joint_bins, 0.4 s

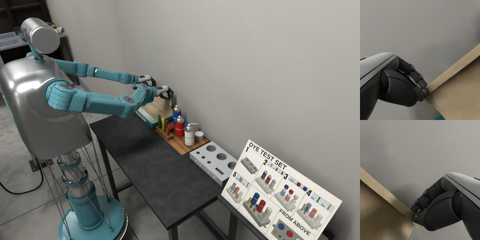R joints 61 5 -76 55 -7 -50 81, 678 -39 149, 46 -1 -89, 89 -2 46, 0, tips 12 43 123, 21 55 126, 4 56 124. L joints 60 25 -77 67 -2 -40 79, 681 164 144, 46 -1 -89, -89 2 -46, 0, tips 19 -49 122, 21 -64 124, 5 -48 125. Torso joints 439. Base. Camera -138 -1323 1038, 47 67 -57, 80 -60 -4

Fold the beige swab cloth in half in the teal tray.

124 118 127 102 112 144 142 0 128 128 128 128 128 128 128 128 128 125 117 124 103 110 143 145 0 128 128 128 128 128 128 128 128 128 128 128 128 128
